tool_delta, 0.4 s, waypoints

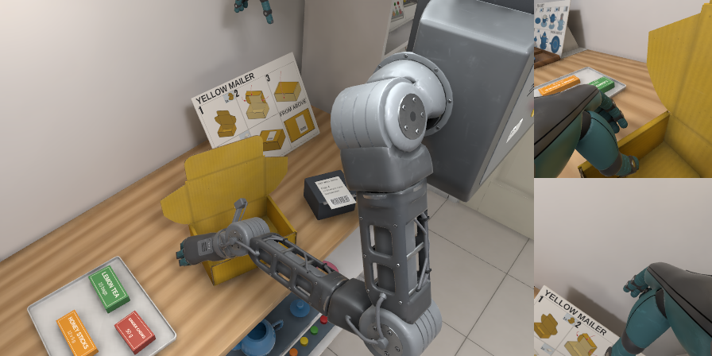R -39 449 1133, 0 100 0, -72 0 69, 96, tips 15 -12 123, 21 106 124, 4 106 125, -13 107 122. L -171 858 668, -10 87 49, 98 2 18, 44, tips 15 -17 125, 20 -76 125, 4 -76 125, -13 -76 122. Base. Camera 1794, -1 68 74, 100 1 0

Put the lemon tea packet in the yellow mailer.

R500500500 L506497453507498499500t500500500i499499500m500500500r500500500 B500500500
